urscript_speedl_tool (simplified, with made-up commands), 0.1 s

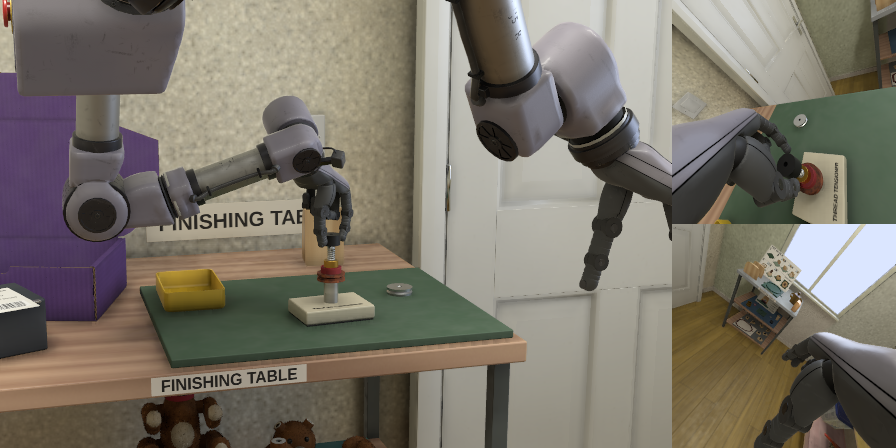R 299 253 997, 0 100 0, 96 0 28, 96, tips 15 -12 123, 26 105 124, 5 106 125, -16 106 122, -40 102 103. L -7 372 1720, 0 100 3, -48 2 -88, 21, tips 14 -22 124, 23 -72 126, 5 -44 68, -12 -41 60, -27 -38 55. Base. Camera 524, 0 20 98, 100 0 0

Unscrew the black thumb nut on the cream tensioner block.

right: speedl(in_tool([0.000, 0.000, 0.000, 0.00, 0.00, 0.00]), a=5)
right: rq_move(0)
right: set_thumb([0.000, 0.000, 0.000])
right: set_index([0.000, 0.000, 0.000])
right: set_middle([0.000, 0.000, 0.000])
right: set_ring([0.000, 0.000, 0.000])
right: set_little([0.000, 0.000, 0.000])
left: speedl(in_tool([0.002, -0.007, 0.003, -0.03, 0.03, 2.02]), a=5)
left: rq_move(197)
left: set_thumb([0.000, 0.000, 0.000])
left: set_index([0.000, 0.000, 0.000])
left: set_middle([0.000, 0.005, 0.017])
left: set_ring([0.001, 0.004, 0.019])
left: set_little([0.001, 0.003, 0.011])
set_base([0.000, 0.000, 0.00])
